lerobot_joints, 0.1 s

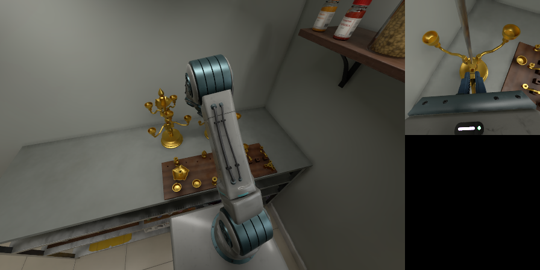R joints -10 37 -9 100 -47 36 -80, 646 -84 198, 28 -50 -82, -87 -49 0, 11. Torso joints 605. Base. Camera 0 131 784, 65 -16 -75, -24 -97 0
{"j1.pos": -9.8, "j2.pos": 36.6, "j3.pos": -9.2, "j4.pos": 100.2, "j5.pos": -46.5, "j6.pos": 36.2, "j7.pos": -79.9, "grip.pos": 10, "t1.pos": 604.6, "forward.pos": 0.0, "left.pos": 0.0, "turn_left.pos": 0.0}

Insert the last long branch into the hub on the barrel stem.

{"j1.pos": -8.6, "j2.pos": 37.4, "j3.pos": -9.0, "j4.pos": 98.9, "j5.pos": -46.2, "j6.pos": 36.1, "j7.pos": -81.0, "grip.pos": 0, "t1.pos": 604.6, "forward.pos": 0.0, "left.pos": 0.0, "turn_left.pos": 0.0}
